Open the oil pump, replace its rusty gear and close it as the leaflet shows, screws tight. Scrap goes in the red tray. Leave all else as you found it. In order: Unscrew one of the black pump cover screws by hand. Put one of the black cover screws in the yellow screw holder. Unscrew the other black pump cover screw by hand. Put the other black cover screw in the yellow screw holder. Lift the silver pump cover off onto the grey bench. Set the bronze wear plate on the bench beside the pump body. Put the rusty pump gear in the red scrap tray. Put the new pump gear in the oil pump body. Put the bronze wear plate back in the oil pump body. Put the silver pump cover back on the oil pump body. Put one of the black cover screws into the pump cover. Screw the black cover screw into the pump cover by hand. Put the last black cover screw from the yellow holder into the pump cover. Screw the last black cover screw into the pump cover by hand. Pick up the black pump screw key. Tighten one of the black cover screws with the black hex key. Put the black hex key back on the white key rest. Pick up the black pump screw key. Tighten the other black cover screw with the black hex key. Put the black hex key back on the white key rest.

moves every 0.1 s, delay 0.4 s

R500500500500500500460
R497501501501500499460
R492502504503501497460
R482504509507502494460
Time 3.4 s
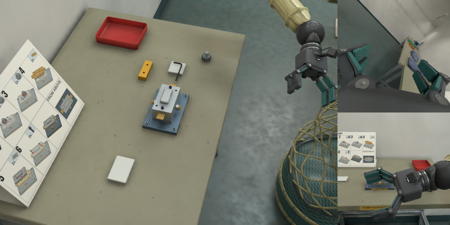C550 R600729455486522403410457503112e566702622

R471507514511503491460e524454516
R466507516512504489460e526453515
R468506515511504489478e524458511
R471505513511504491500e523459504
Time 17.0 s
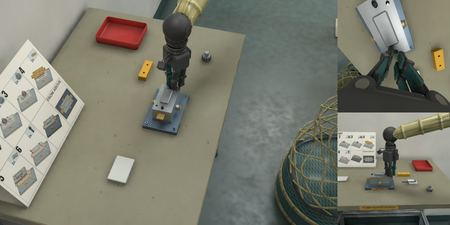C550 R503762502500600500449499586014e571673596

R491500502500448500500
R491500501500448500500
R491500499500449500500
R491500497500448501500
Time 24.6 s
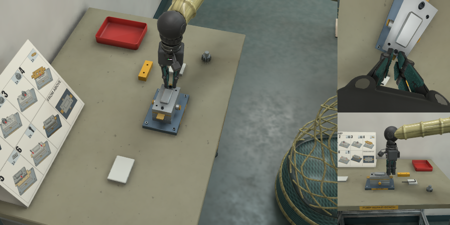C550 R499761505500600500402500518014e567684602

R502498497500516500500
R497499503500476500500
R494499506500454500500
R492499506500448500500
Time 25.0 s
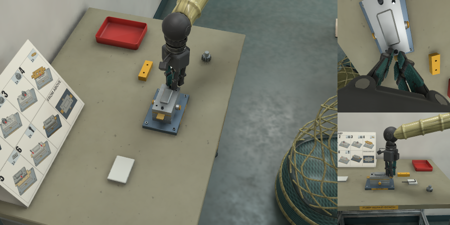C550 R502762503500600500442500581014e570675598

R491499504500448500500
R491499502500448500500
R491499500500448501500
R491500498500449501500
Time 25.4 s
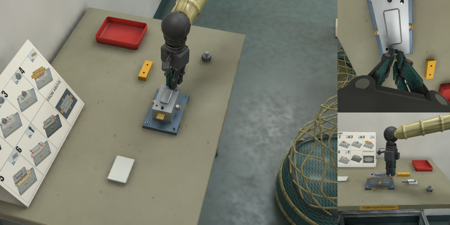C550 R501761504500600500418500557009e570677599

R491500496500449500513
R496500497499475500500
R503500500499517501500
R508499503500543501493
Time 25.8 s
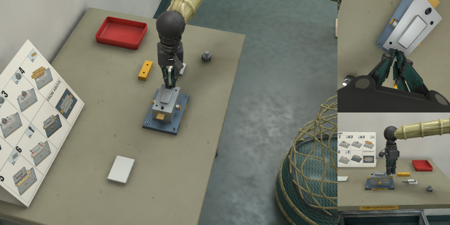C550 R497761505500600500402500482009e566685602

R509499502500550500500e508480498
R509500499500551500500
R509499497500551500500
R509499496500552500500
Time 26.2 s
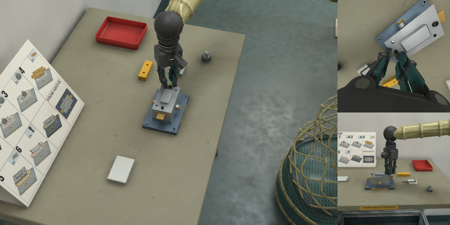C550 R497761505500600500404500472022e565689602

R508500495500551500500
R507499493500551500500
R504499495500532500486
R499499501500491500500
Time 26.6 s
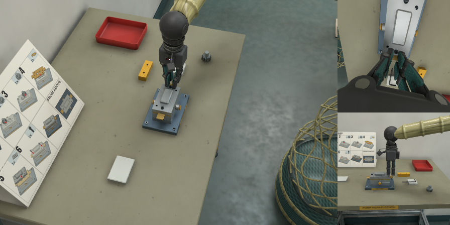C550 R501761504500600500412500547014e568680601

R495500506500461500500
R493500506500450500500
R492500505500448500500
R491500503500447500500
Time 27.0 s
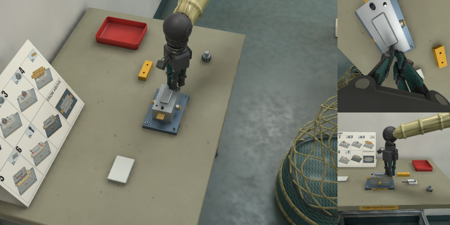C550 R503761503500600501448499586008e571673596

R491500501500448500500
R491500499500449500500
R491500497500449500500
R493500497500461501514
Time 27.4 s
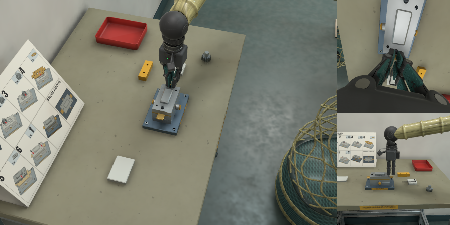C550 R500761505500600500404500528008e568681601

R500500499500500501500
R506500502500535501505
R509499502499550501500e508481501
R510500500499551500500e508480498
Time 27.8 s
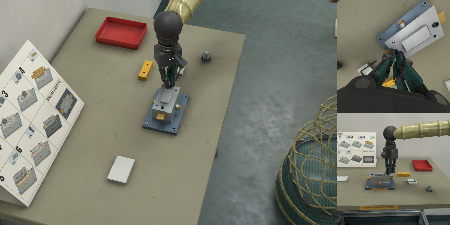C550 R496761505501600500411501455008e565689602

R509499498500551500500
R509499496500551500500
R509500495500551500500
R507499494500551500500
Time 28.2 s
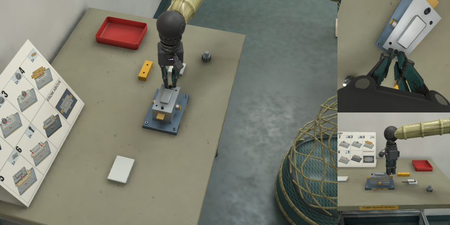C550 R498761505499600500400499503014e566685602

R505499494500544500486
R501499498500509500500
R497500505500470500500
R494500507500451500500
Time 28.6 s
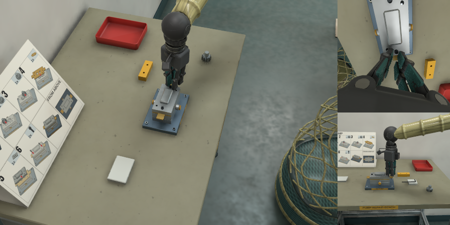C550 R502761504500600500430500571014e570677599

R493500506500448500500
R492500504500448500500
R491500502500449500500
R491500500501449500500
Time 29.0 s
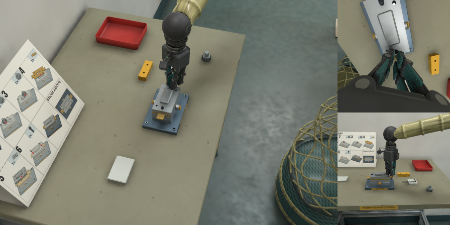C550 R502761504500600500427500569009e570676598

R491500498501449500500
R491500497500450501500
R494500497499466501500
R498500499500487501500
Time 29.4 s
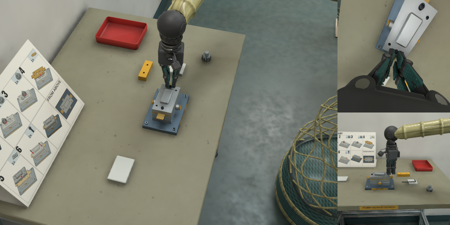C550 R498761505500600500400500498009e567685602

hold
R500500500500500500500
hold
R500500500500501500513
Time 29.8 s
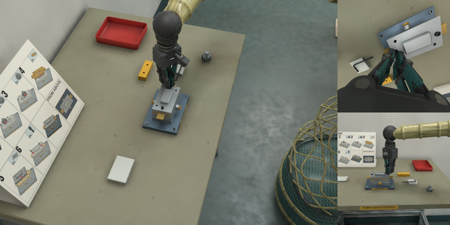C550 R495761504500600500418500442009e564691602

R503500501500517500500
R506500502500538500500
R508500502500549500492e508481500
R510499501500551500500
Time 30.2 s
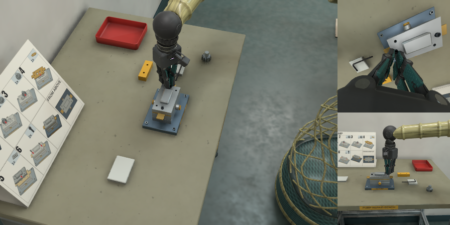C550 R495761504500600500418500442009e564691602

R510499499500551500500
R509500498500552500500
R509500496500551500500
R508499494500551500500
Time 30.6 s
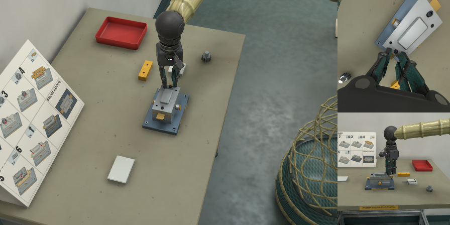C550 R498761505500600500400500494019e566686602

R506499493500551500486
R502500496500524500500
R498500502500483500500
R495500506500457500500
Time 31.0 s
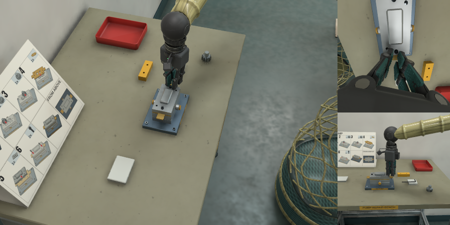C550 R502761504500600500425500566014e569679600

R493500506500449500500
R492500505500447500500
R491500502500448500500
R491500501500449500500
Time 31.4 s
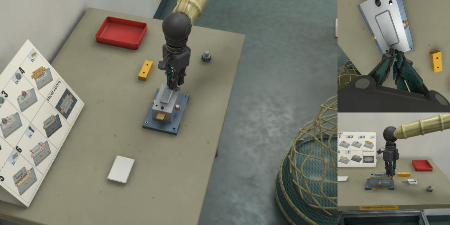C550 R502761503500600500433500574008e570676598

R491500499500449501500
R491500497500448501500
R495500497500468500514
R502500500500509500500
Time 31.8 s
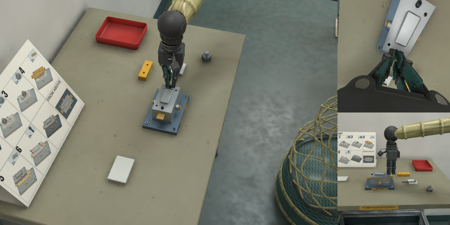C550 R498761505500600500400500506008e567684602

R507500502500539501506
R509499502500550501500e508480500
R510499500500552501500
R509499498500551501500
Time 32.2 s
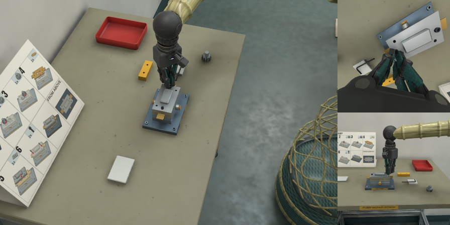C550 R496761505501600500411500454011e564690602

R509500496499551500500
R508500495499551500500
R506499493500551500500
R505499494500538500486
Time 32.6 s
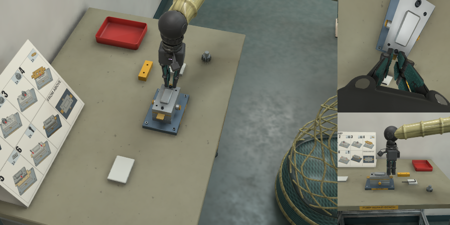C550 R500761505499600500403499525014e567683602

R500499499500500500500
R496500506500465500500
R493500506500450500500
R492500505500448500500
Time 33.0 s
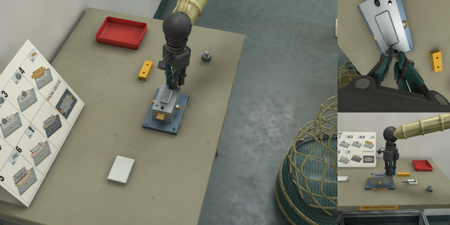C550 R503761503500600500447499585014e570676598

R491500503500448500500
R491500501500448500500
R491500500500449500500
R491500498500449500500
